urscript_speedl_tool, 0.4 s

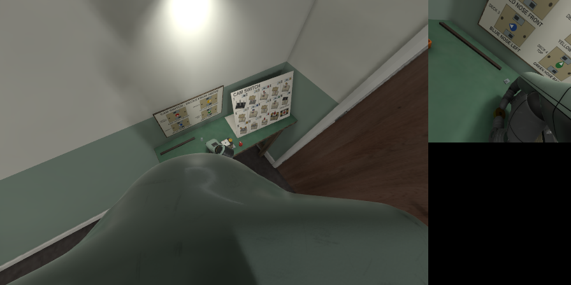R -20 955 406, -2 100 2, -50 -2 86, 8, tips 23 37 128, 24 75 130, 8 54 76, -13 52 67. Camera 965, 0 89 45, 100 0 0

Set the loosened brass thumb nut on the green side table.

speedl(in_tool([0.001, -0.001, 0.019, 0.00, 0.00, 0.01]), a=5)
rq_move(255)
set_thumb([0.000, 0.000, 0.000])
set_index([0.000, 0.000, 0.000])
set_middle([0.000, 0.000, 0.000])
set_ring([0.000, 0.000, 0.000])
